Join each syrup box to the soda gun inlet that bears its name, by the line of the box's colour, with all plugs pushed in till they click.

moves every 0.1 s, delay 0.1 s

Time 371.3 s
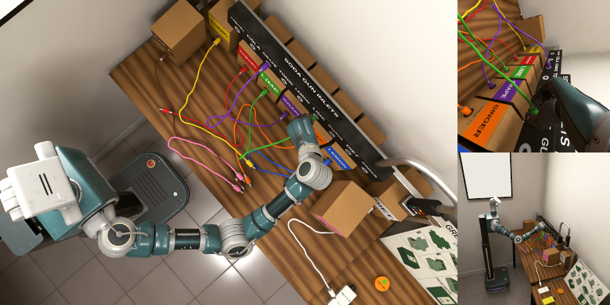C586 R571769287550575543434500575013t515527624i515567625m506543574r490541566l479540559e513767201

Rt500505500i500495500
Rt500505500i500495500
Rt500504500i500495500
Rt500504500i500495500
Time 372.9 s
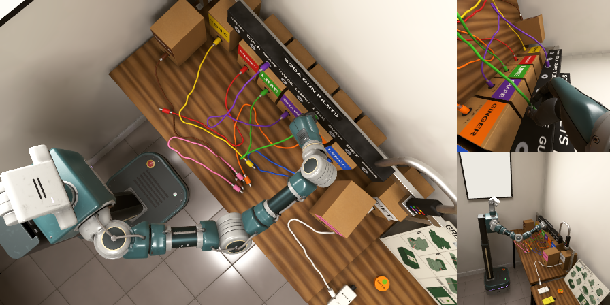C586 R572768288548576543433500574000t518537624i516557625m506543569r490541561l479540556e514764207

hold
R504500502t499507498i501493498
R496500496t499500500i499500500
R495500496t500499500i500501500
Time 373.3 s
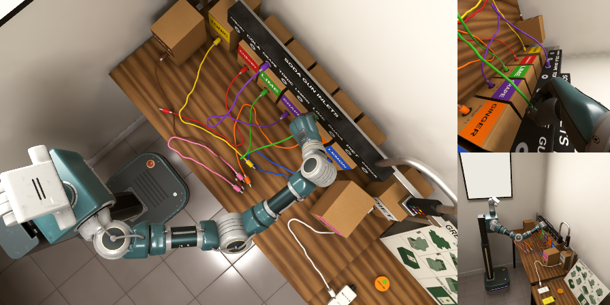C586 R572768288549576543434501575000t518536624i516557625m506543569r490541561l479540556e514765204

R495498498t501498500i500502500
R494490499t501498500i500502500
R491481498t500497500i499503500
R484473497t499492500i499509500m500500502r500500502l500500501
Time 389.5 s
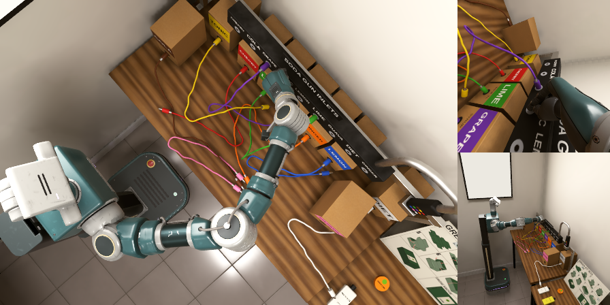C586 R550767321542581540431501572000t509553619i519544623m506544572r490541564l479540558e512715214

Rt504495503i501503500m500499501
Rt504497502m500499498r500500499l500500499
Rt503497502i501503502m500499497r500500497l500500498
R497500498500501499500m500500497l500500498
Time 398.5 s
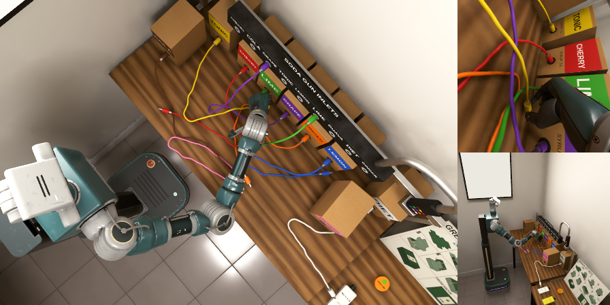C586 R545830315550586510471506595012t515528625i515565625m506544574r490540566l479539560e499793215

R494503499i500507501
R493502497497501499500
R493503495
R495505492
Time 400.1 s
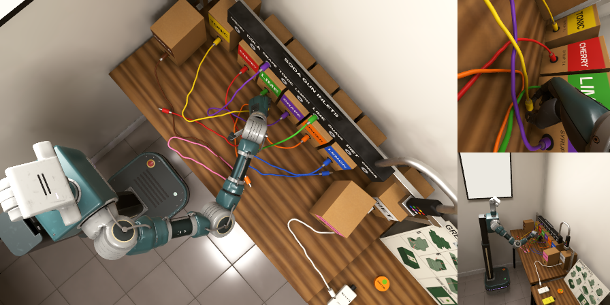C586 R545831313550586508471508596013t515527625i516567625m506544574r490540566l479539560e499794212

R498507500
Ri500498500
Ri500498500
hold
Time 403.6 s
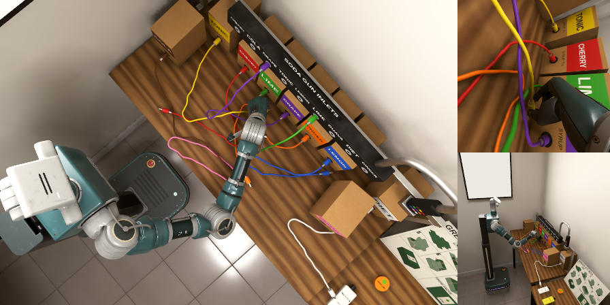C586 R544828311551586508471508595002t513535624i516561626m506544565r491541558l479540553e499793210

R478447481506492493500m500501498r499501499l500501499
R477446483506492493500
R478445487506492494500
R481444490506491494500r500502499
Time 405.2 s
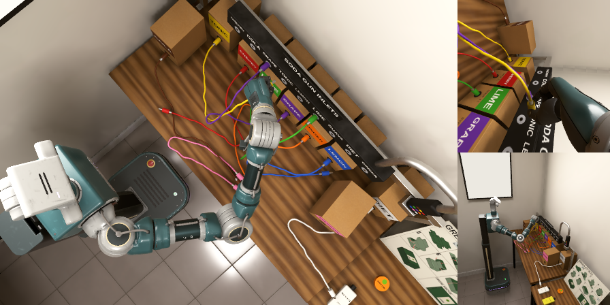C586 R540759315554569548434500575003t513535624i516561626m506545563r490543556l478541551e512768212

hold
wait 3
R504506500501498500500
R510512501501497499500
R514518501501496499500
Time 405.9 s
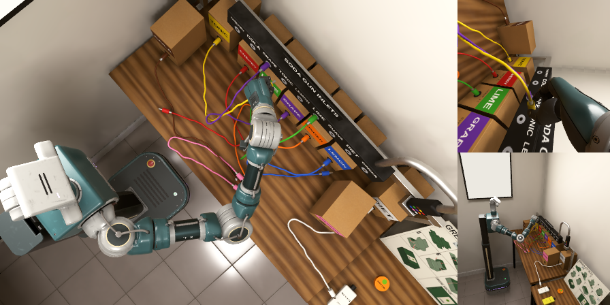C586 R540760315554569549433500574003t513535624i516561626m506545563r490543556l478541551e512769212

R514517501501496498500
R512515503501497499500
R509511505501498499500
R506505507
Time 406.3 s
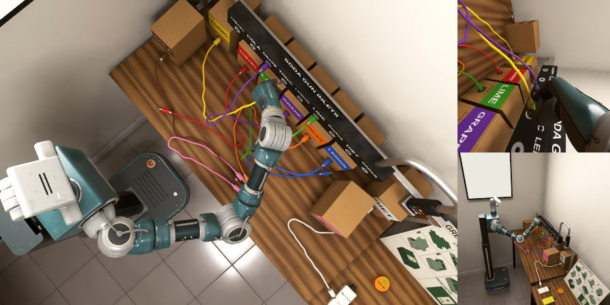C586 R547767316552567552429500571003t513535624i516561626m506545563r490543556l478541551e511772212

R504502507
R504498505
R504499503
R503500504
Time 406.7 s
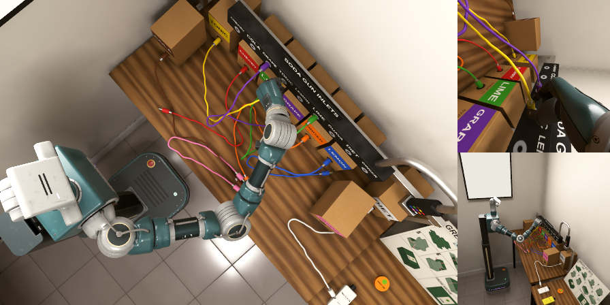C586 R549768317552567553429500570003t513535624i515561626m506545563r490543556l478541551e511771214

R503501504
R502502504
R502502505
hold
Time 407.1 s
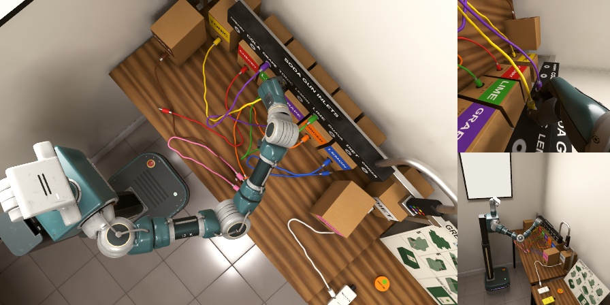C586 R550768318552567553429500570003t514535624i516561626m506545563r490543556l478541551e511771215

R502501503
hold
R503500502
hold
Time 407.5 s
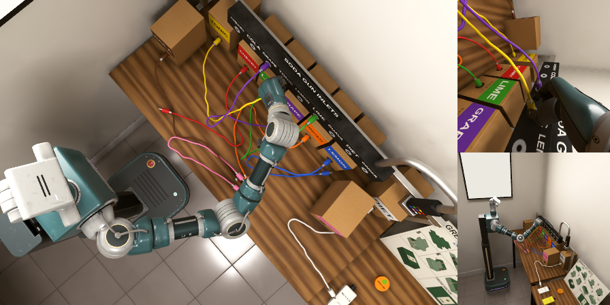C586 R551768319552567553429500570003t514535624i516561626m506545563r490543556l478541551e511771216

hold
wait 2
Rt504534483i507464481
R500501501t501518494i503481494
R497501500t500499500i499500500
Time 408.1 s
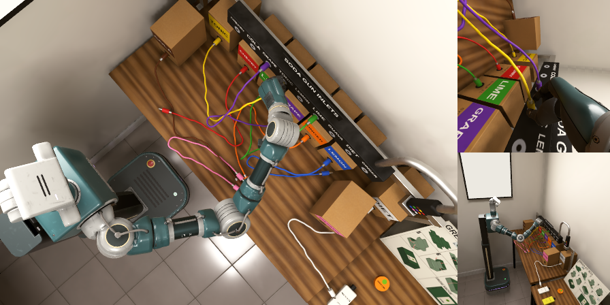C586 R551768319552567553429500570003t514536624i516561626m506545563r490543556l478541551e511771216

R497501500i500501500
R495500498t501499500i500501500
R490500494t500499500i500502500
R485501490t501498499i500503499
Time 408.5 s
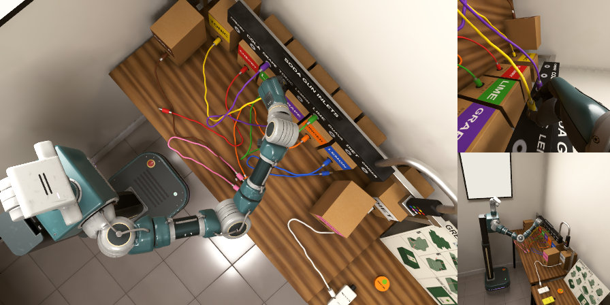C586 R550769319552567553429500570007t514533625i515564626m506545563r490543556l478541551e511771215

R487500491t501493499i500505499m500501503r500499502l500499503
Ri499502499m500499506r500498506
R497500500t500496500m500497506r500498504l501497504
Rt500500501i500499500m500499506r500497504l501499505
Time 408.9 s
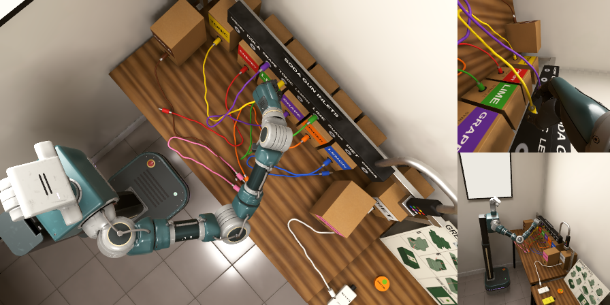C586 R546769315552567553429500570014t515527624i515568625m506545566r490542558l478541553e511773211

Rm500501504r500498504
Rt500501500m500501504
Rl500500502
Rr500500502
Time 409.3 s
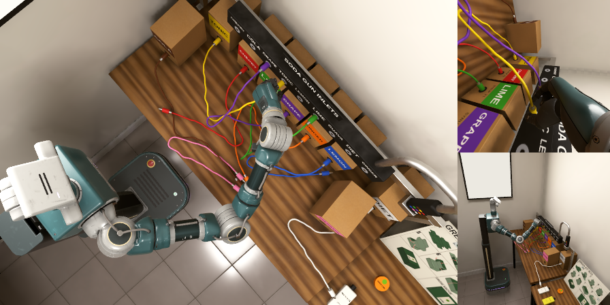C586 R546769316552567553429500570013t515527625i515567625m506544572r490539564l479539558e511773211

Rm500500501r500501501
Rm500500501r500501501
Rr500501501
R498498500t500505500i500495500
R498497500
R498497500i500495500
Rt500504500i500495500
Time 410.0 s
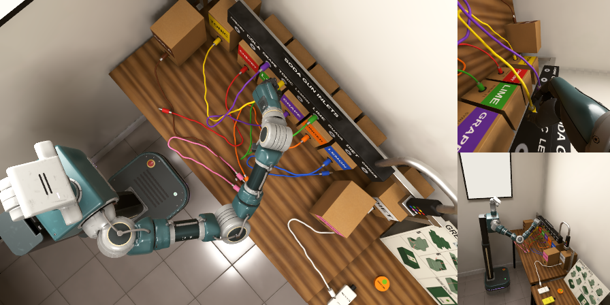C586 R546769316552567553429500570007t515531624i515563626m506544574r490540566l479539560e511773211

Rt500504500i500495500
Rt500504500i501494500
R501499502t500500499i500497500
R505499504t501517494i503483493m500500499r500500499l500500499
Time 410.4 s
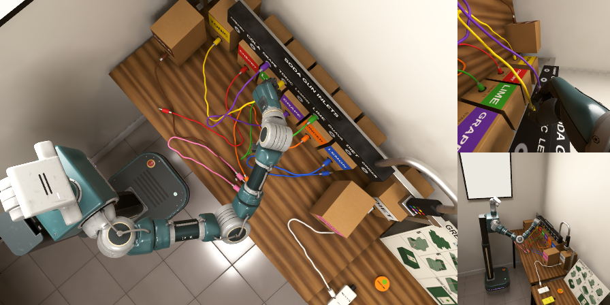C586 R546768315552567553429500570003t515534625i516559626m506544574r490540566l479539560e511773211

R508499506t504533484i507467482m500500497r500500497l500500497
R511499507i506469483l501500497
R513500508t500527488i505474486m500500497r500500497
R512500507t501527488i505472486m500500497r500500497l501501498
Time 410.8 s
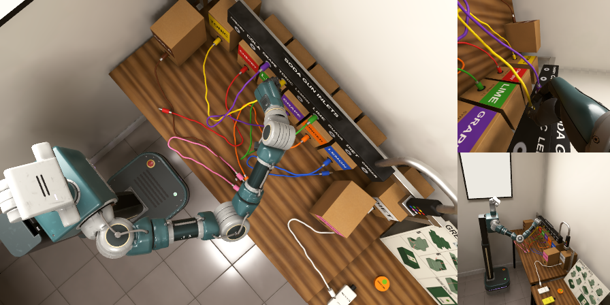C586 R548768317551568553428499570000t519537623i517557625m506544571r490540563l479539557e511771214

R513501508t500527487i505471484m500500497
R514502508t500528487i505469484m500500497r500501498l500501498
R515502508t500529486i505468483r500501498
Rt500530485i505467482m500500498l500500498
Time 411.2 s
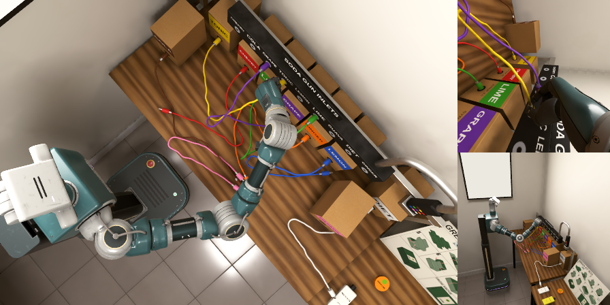C586 R548768317551568553428500569000t519538623i517557625m507544567r490541560l479540554e511771215

Rt501531484i506466481r499501498l500500499
hold
Rt501533483i506465479
Rt501534482i507464478m500500499
hold
R513502508t501534481i506463477l500500499
R505501503t499525488i504473486m500500502r500500501l500500501
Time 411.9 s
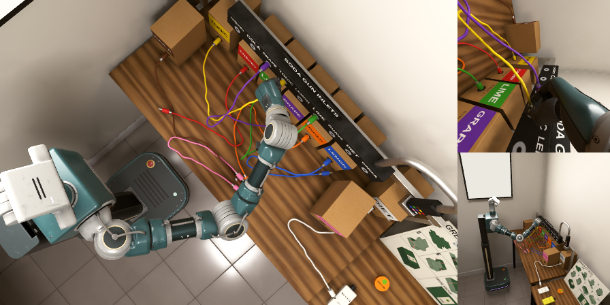C586 R548768317550568553428500569000t520538623i517557625m507544565r490542559l478540553e511771215

R496501498t497504498i500494497r500500503l500500503
R495501498t496489501i498509500m500499507r500499504l500499503
R495499499t496487501i498512500m500500505
R494490498t497486502i498513501r500500502l500500502
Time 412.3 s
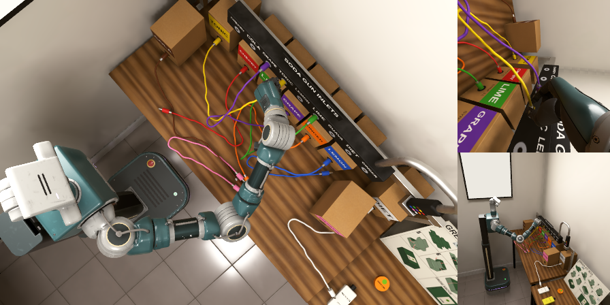C586 R548768316552567553429500570003t517534623i516561625m507543570r490541562l478540556e511772213

R490481497t498492501i499507501m500500502r500500502l501500502
R484473496t500498500i500501500r500500502
R478473498t500501500i500498500m500500502r500500502l501500502
R479478499t500502500r500500502
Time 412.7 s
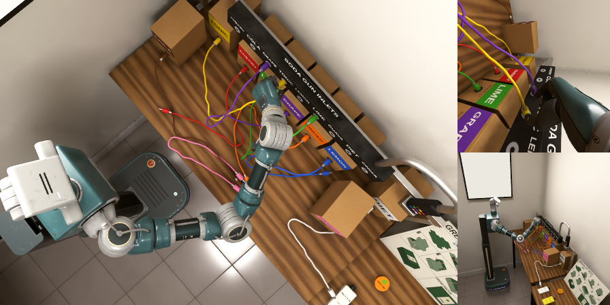C586 R544761315552567553429500570018t515524624i515570626m507543573r490541564l479540558e512769212

R483485500l500500501
R491493500t500501500r500499501l500499501
R495497500
hold
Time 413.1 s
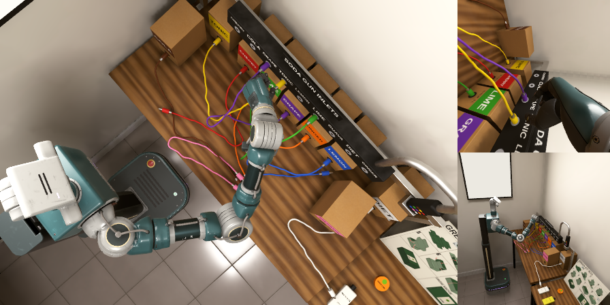C586 R538756315552567553429500570016t515525625i515569626m507544574r490541566l478539559e512768213

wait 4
R502498492499504500500t500505500i500494500
R506497482499509500500
R511496471499515501500t500505500i500494500
R514496464500518501500t501506498i501494498l501500499
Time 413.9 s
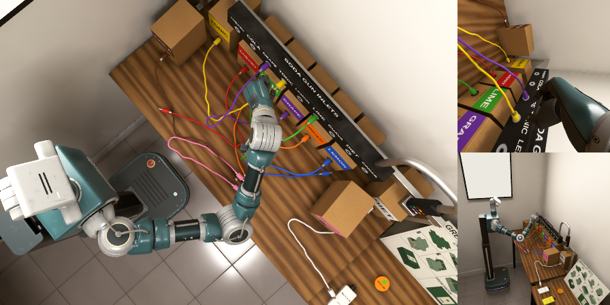C586 R540755312555567549433500574010t515529625i515564626m507544574r490540566l478539560e513768210

R517497459499520501500t502516495i503484494m500500497r500500497l501501498
R519500457499521501500t500501500i500501500m499500500r501500500l501500500
R521504455499520501500t499496502r500500501l500500501
R522508452500519501500l500500501
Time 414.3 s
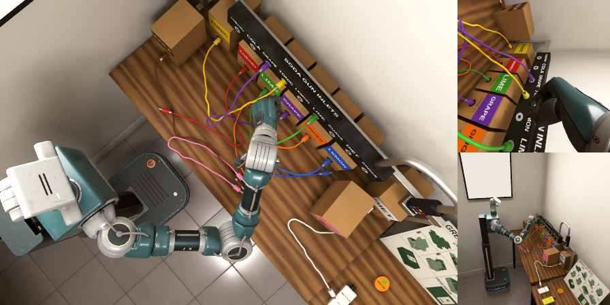C586 R547754295565569533455500589000t516539622i517553622m506544572r490540565l479539559e512767197

R523512451500518500500m500500501
R523515452500518500500
R520522454499516500500
R516530457499514500500
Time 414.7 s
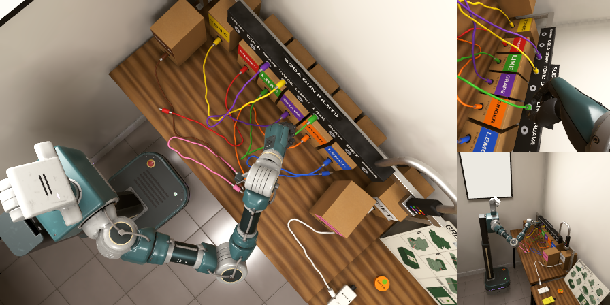C586 R557759275571569515479499598006t515532625i516561625m506544574r490540566l479539560e509768181

R511539462500511500500
R505545467500509500500
R499550474500506500500
R495553479500504500500
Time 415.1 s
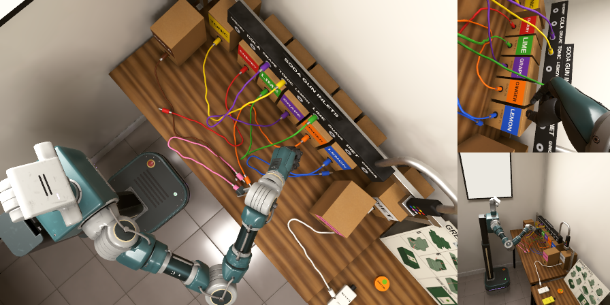C586 R562774259572569504496500600006t515532625i516562625m506544575r490540566l479539560e501768164

R493555484500503500500
R492556487500503500500
R491557492
R490557496500501500500
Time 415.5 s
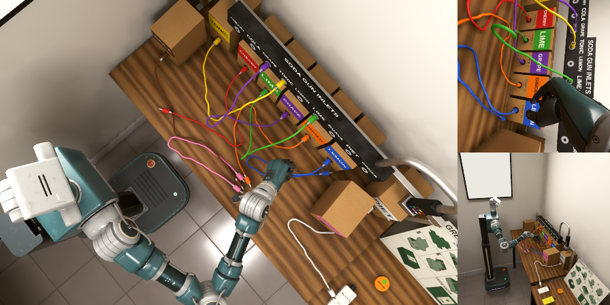C586 R560799251572569500501499600006t515532625i516562625m506544575r490540566l479539560e492770153

R490555499
R490551502
R491540503
R493528503
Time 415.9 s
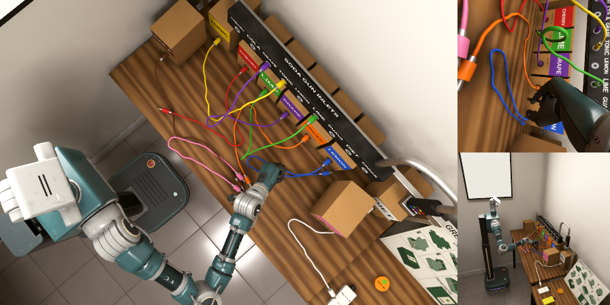C586 R556820250572569500501499600006t515532625i516562625m506544575r490540566l479539560e487780154

R496514501
hold
hold
hold
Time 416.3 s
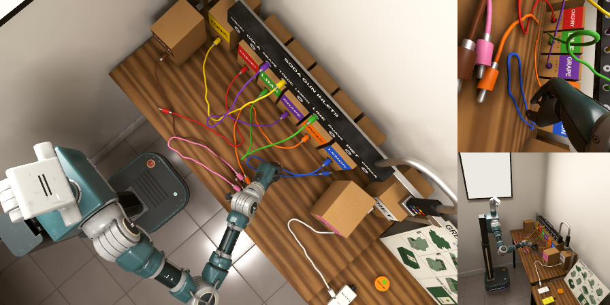C586 R555826251572569500501499600006t515532625i516562625m506544575r490540566l479539560e486782154

R499499501
hold
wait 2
R503509497
R507518495
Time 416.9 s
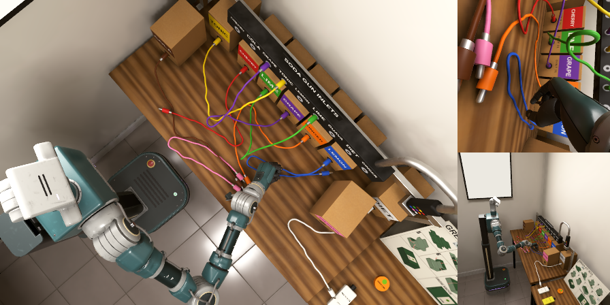C586 R555826251572569500501499600006t515532625i516562625m506544575r490540566l479539560e486782154

R507523495499501500500
R503518498
R500511500
R499504500
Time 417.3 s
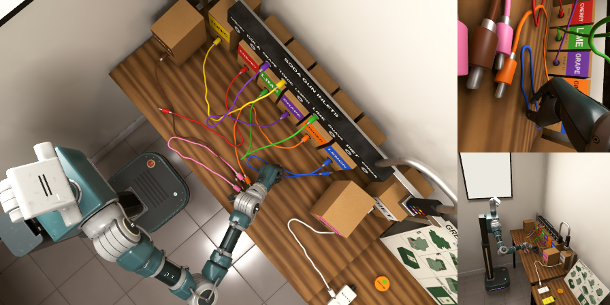C586 R558834249572569499502500600006t514532625i516561625m506544575r490540566l479539560e485786156

hold
R499502500500500500500
hold
Rt501500500
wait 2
Rt501506500i500497501
hold
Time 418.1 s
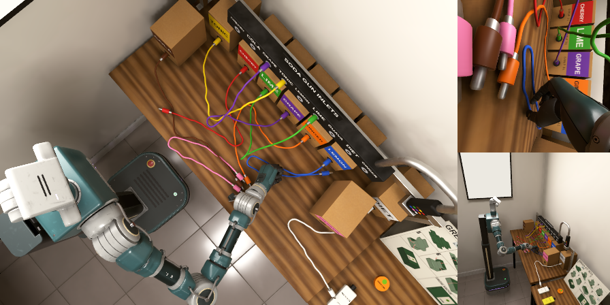C586 R558834249572569499502500600006t514532625i515561625m506544575r490540566l479539560e485786156

Rt501506500i501495500
Rt500506500i501493500
Rt500506500i501492500
Rt500506500i501491499
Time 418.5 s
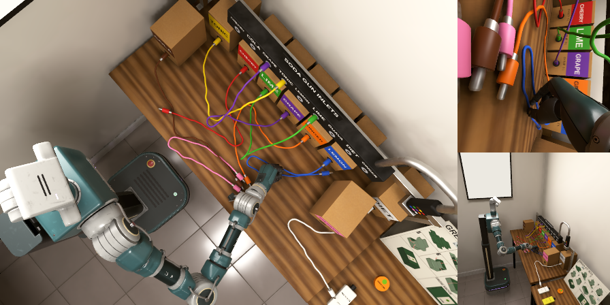C586 R558834250573569499502499600000t515538625i516558627m506544575r490540566l479539560e485786156

Rt500506499i501490497
Rt500506499
Rt501507497i502490497m500500499r500500499
Rt501515494i503483494m500500497r500500497l500500498
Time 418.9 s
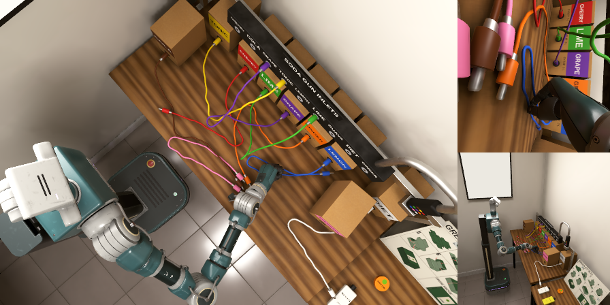C586 R558834250573569499502499600000t515540626i516555626m506544575r490540566l479539560e485786156

Rt502522490i504476490l501500497
Rt502524490i504476490m500500497r500500497
Ri504477490m500500497r500500497l501501497
Rm500500497r500500497
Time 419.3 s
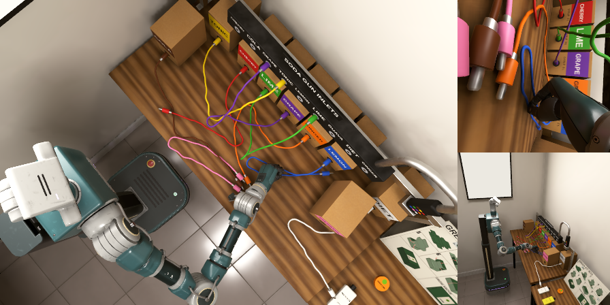C586 R558834250573569499502499600000t515541625i517553626m506544571r490540563l479539557e485786156

Rm500500497r500500497l500500498
Rm500500497r500500497l500500498
R494501499m500500497l500500498
R485500500499502500500m500500497r500501497l500501498
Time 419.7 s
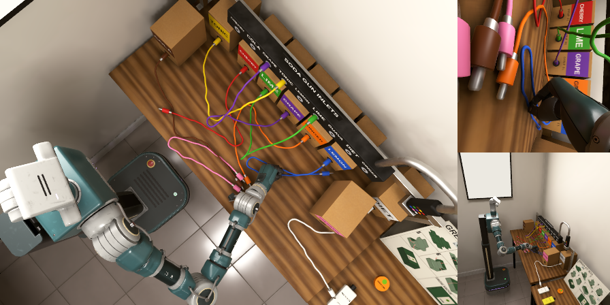C586 R558834250573569499502499600000t514542625i516553626m506544568r490540560l479540554e485786156

R476499501500504501500m500500497l500501498
R470499502500506501500
R470499502500506500500m500501498r500501499l500501499
R474499502500505500500
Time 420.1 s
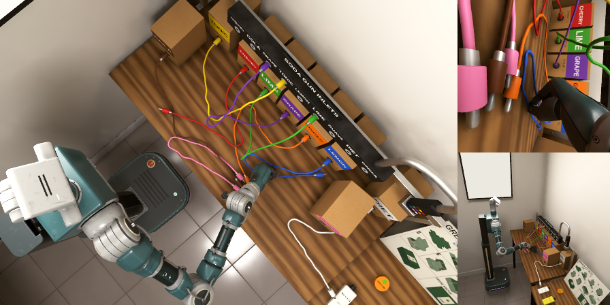C586 R551834249572569496506499600000t514542625i517553626m506544564r490541557l478541552e480790155

R482499501500504500500t502519493i503479492r499501499l500501499
R490499500t502513496i502485495r499501499
Rt501510497i501488496r500502499
Rt501511496i501488496
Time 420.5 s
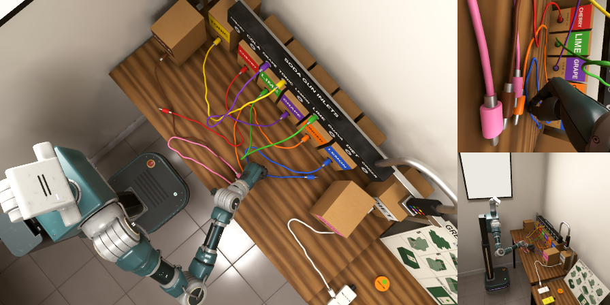C586 R543834250572569492512499599000t515542625i517553626m506545563r490542556l478542551e475794155

Rr500501500
hold
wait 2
R498500499500503500500
R498500498500505500500
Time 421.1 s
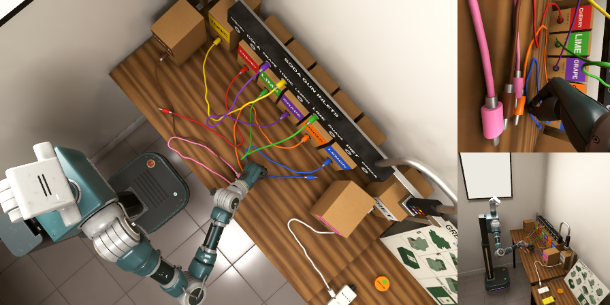C586 R543834250572569492512499599000t514541625i517552626m506545563r490543556l478542551e475794155

R497500497499506500500
R498500497499506500500t502513495i502487495
R498500496500507499500t502512496i502488496
R498500496500507500500t502511496i502489496
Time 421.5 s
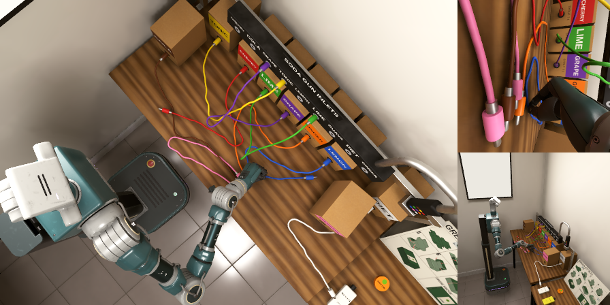C586 R543834248571569485520500598000t514542625i516552626m506545563r490543556l478542551e473799157

R498501497500506500500
R498501498500505500500t502513496i502486495
Rt503515495i503484494
R499501499500502500500t503517494i503482493
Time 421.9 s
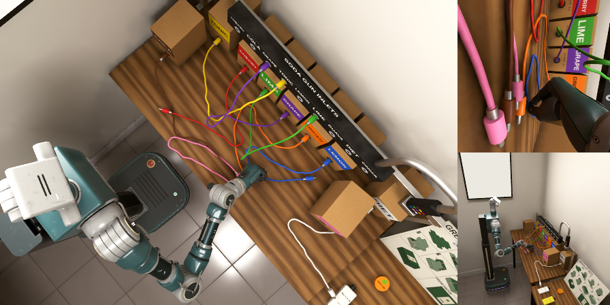C586 R543834247569569480528500596000t514542624i516553626m506545563r490543556l478542551e471801159

R499501499t503518493i503480492
Rt503518492i502478490
Rt505519492i501479490
Ri502479490
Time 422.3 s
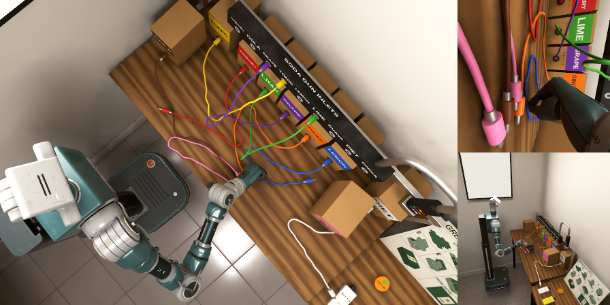C586 R543833247569569479529499596000t511545623i519550625m506545563r490543556l478542551e471802159

Rt507519493
hold
hold
hold
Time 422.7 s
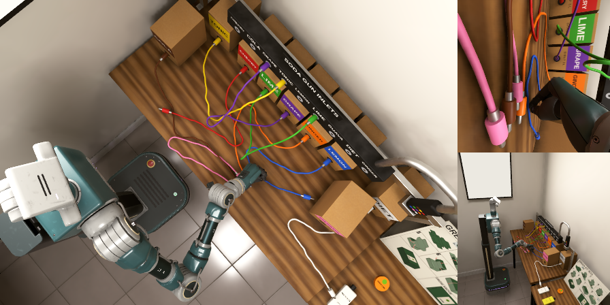C586 R542834247569569479529499596000t508546623i517549625m506545563r490543556l478542551e470802159

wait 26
Ri504480491
Rt508510496i502489495m500500502r500499502l500499501
Rt507493500i499506500m500499503r500499504l501498505
Rt507481501i498518501m500499510r500497507l501499506
Rt505482501i498519500m500500508r500498508l501498507
